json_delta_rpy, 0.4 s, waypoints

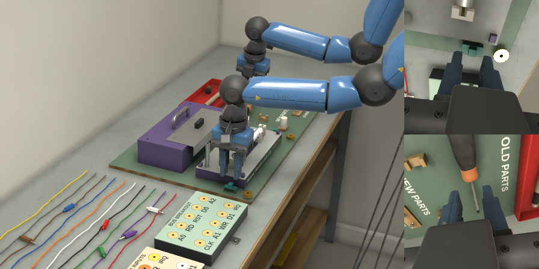R 457 -425 89, 1 -20 -98, 86 -50 11, 30. L 580 59 72, 0 0 -100, -87 49 0, 26. Base. Camera 788 1435 873, -9 -89 -45, -100 8 2

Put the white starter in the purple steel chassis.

{"right": {"position": {"x": -86.4, "y": 128.8, "z": -3.7}, "rotation": {"roll": 11.8, "pitch": 0.2, "yaw": 1.5}}, "left": {"position": {"x": -0.1, "y": 0.0, "z": 0.2}}, "base": {"forward": 0.0, "left": -0.1, "turn_left": 0.0}}
